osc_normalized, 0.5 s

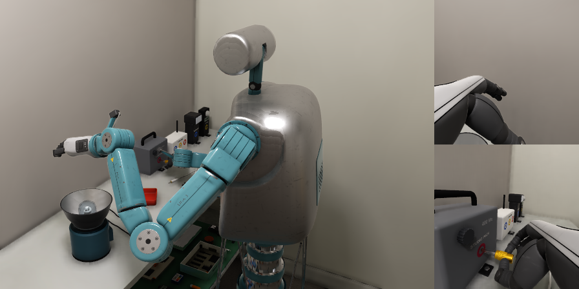R 483 -302 36, 62 -24 -74, -13 -97 20, 3, tips 18 34 106, 18 58 108, 7 45 63. L 547 212 314, 45 -70 -55, -84 -54 -1, 96, tips 15 12 123, 21 -106 124, 4 -106 125. Base. Camera -183 1228 878, 26 -87 -41, -95 -30 4

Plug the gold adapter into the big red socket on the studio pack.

[0.033, -0.002, -0.001, 0.000, 0.000, 0.000, 1.00, 0.000, 0.000, 0.000, 0.000, 0.000, 0.000, 0.000, 0.000, 0.000, 0.000, 0.000, 0.000, 0.000, 0.000, 0.000, -1.00, 0.000, 0.000, 0.000, 0.000, 0.000, 0.000, 0.000, 0.000, 0.000, 0.000, 0.000, 0.000]
